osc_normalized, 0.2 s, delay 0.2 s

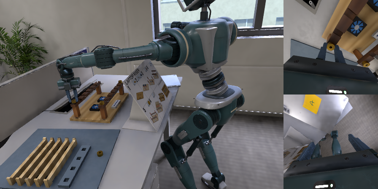R 326 -133 209, 0 0 -100, 0 -100 0, 110. L 439 606 130, 0 0 -100, -60 -80 0, 25. Base. Camera -602 930 605, 71 -55 -43, -64 -76 -9

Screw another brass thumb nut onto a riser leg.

[0.000, 0.000, 0.000, 0.000, 0.000, 0.000, -1.00, 0.000, 0.002, -0.002, 0.001, -0.001, -0.724, 0.70, 0.000, 0.000, 0.000]
